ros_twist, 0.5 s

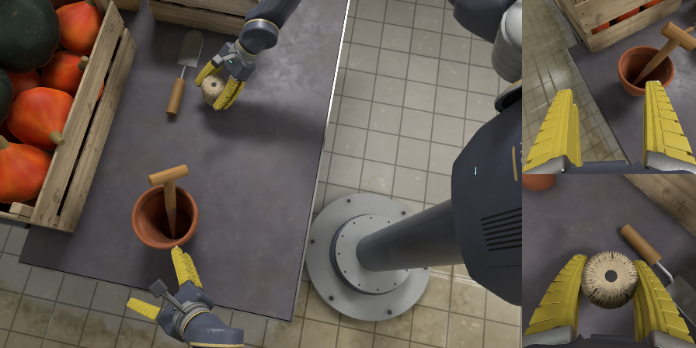R 594 -405 770, 61 42 -67, 57 -82 0, 68. L 679 92 937, 59 -49 -64, -64 -77 0, 105. Camera 464 106 1808, -1 -26 -97, -100 2 0

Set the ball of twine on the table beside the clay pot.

right_twist: {linear: {x: -0.004, y: 0.048, z: 0.016}, angular: {x: -0.01, y: 0.00, z: -0.08}}
right_gripper: {position: 0.060}
left_twist: {linear: {x: 0.000, y: -0.001, z: 0.000}, angular: {x: 0.00, y: 0.00, z: 0.00}}
left_gripper: {position: 0.104}
